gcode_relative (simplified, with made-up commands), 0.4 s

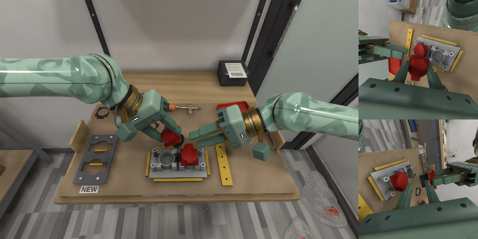R 382 -47 144, -1 87 -49, -1 49 87, 34. L 392 28 157, 0 -58 -82, -1 82 -58, 44. Base. Head 0 50. Camera 151 1 500, 64 0 -77, 0 -100 0

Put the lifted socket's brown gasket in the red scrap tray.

T1 G91 G1 X30.2 Y-0.5 Z27.2 A20.9 B0.0 C0.2 S60.0
T2 G91 G1 X18.2 Y-5.3 Z15.4 A-36.6 B-0.6 C0.1 S34.2
